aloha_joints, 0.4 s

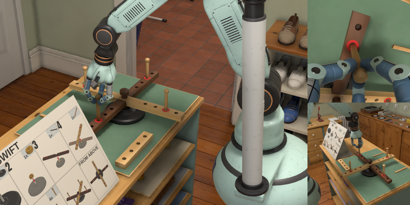R joints -13 17 110 -4 36 29, 472 106 1009, 17 2 -98, 96 -22 16, 7, tips 0 -11 146, 10 5 146, -10 5 146. Torso joints 291. Base. Camera -315 1208 1863, 39 -74 -54, -88 -48 2
[-0.228, 0.290, 1.923, -0.071, 0.636, 0.500, 0.05, 0.000, -0.011, 0.146, 0.010, 0.005, 0.146, -0.010, 0.005, 0.146, 0.291, 0.000, 0.000, 0.000]

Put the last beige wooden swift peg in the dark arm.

[-0.227, 0.314, 1.938, -0.074, 0.598, 0.503, 0.00, 0.000, 0.000, 0.140, -0.004, -0.002, 0.137, 0.004, -0.003, 0.137, 0.291, 0.000, 0.000, 0.000]
